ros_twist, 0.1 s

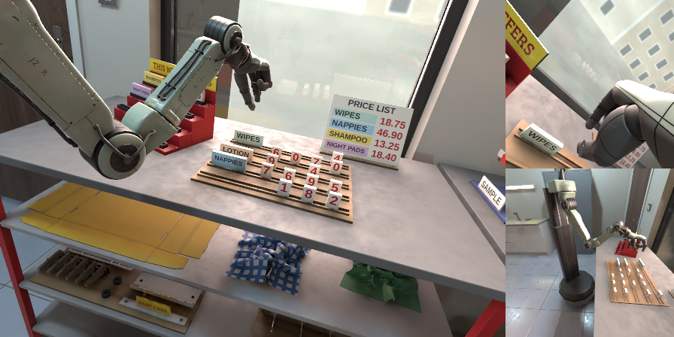R 715 188 1027, 38 -1 -93, 78 55 31, 12, tips 19 34 149, 20 78 150, 8 52 90, -13 48 79. Base. Camera 173 -541 1269, 55 70 -46, 82 -56 14

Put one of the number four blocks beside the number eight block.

twist: {linear: {x: 0.171, y: -0.140, z: -0.063}, angular: {x: -0.16, y: -0.18, z: 0.17}}
gripper: {position: 0.012}
thumb: {thumb_x: 0.000, thumb_y: 0.000, thumb_z: 0.000}
index: {index_x: 0.000, index_y: 0.000, index_z: 0.000}
middle: {middle_x: 0.000, middle_y: 0.000, middle_z: 0.000}
ring: {ring_x: 0.000, ring_y: 0.000, ring_z: 0.000}
cmd_vel: {linear: {x: 0.000, y: 0.000}, angular: {z: 0.00}}
